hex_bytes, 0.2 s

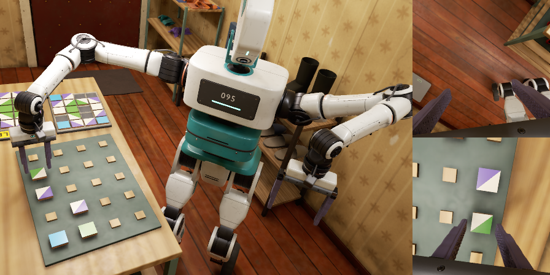R -426 912 909, 0 100 0, -86 0 -50, 60. L 393 755 698, 0 100 0, -95 0 31, 128. Base. Camera 971, 11 60 79, 98 -17 0

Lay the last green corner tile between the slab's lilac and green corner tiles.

80A80080A800800800883800800800800800800000800800800
